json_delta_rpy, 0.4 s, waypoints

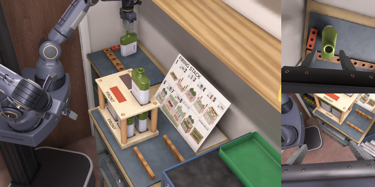R 349 -339 440, 10 53 -84, 98 -18 0, 110. L 364 644 196, 0 0 -100, 74 -67 0, 58. Base. Camera 789 -1114 1300, -14 73 -67, 98 20 1

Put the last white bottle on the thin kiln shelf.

{"right": {"position": {"x": 0.1, "y": 0.2, "z": 0.0}, "rotation": {"roll": 0.0, "pitch": 0.0, "yaw": -0.1}}, "left": {"position": {"x": 2.6, "y": 0.6, "z": -79.9}, "rotation": {"roll": 0.0, "pitch": -0.4, "yaw": -0.5}}}
